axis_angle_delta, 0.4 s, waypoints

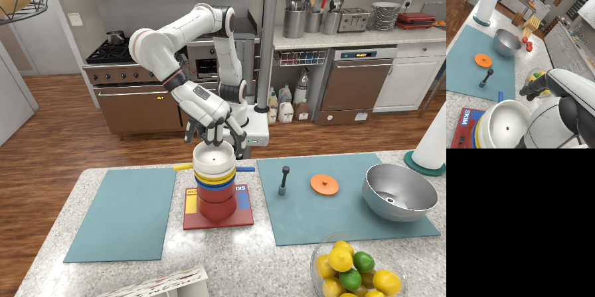R 606 -26 1214, 3 -1 -100, 26 97 0, 136, tips 21 -14 176, 33 148 177, 9 148 178, -14 57 92, -30 55 81. Base. Camera 1152 64 1653, -76 -9 -64, -9 100 -3

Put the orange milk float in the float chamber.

position: -0.1 0.5 0.4; rotation: -0.04 0.99 0.15 0.1; gripper: 13.1; thumb: 0.0 0.8 0.1; index: 0.0 -0.6 0.0; middle: 0.0 -0.5 0.0; ring: 0.0 0.0 0.1; little: 0.1 0.1 0.3
base: 0.0 0.0 0.0
